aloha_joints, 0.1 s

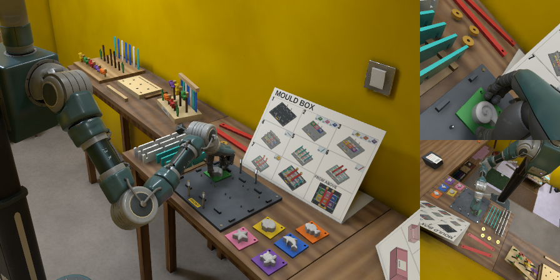R joints -10 43 12 113 40 -67 8, 461 -363 34, 2 0 -100, 100 -1 2, 44, tips 15 17 124, 24 75 125, 6 76 126, -10 40 62, -21 39 55. Torso joints 706. Base. Camera -521 -1031 833, 71 50 -50, 59 -81 2
[-0.167, 0.743, 0.210, 1.967, 0.698, -1.167, 0.141, 0.45, 0.015, 0.017, 0.124, 0.024, 0.075, 0.125, 0.006, 0.076, 0.126, -0.010, 0.040, 0.062, -0.021, 0.039, 0.055, 0.706, 0.000, 0.000, 0.000]

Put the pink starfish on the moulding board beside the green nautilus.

[-0.166, 0.743, 0.209, 1.966, 0.698, -1.168, 0.141, 0.44, 0.015, 0.018, 0.124, 0.024, 0.075, 0.125, 0.006, 0.076, 0.126, -0.010, 0.039, 0.065, -0.022, 0.039, 0.059, 0.706, 0.000, 0.000, 0.000]
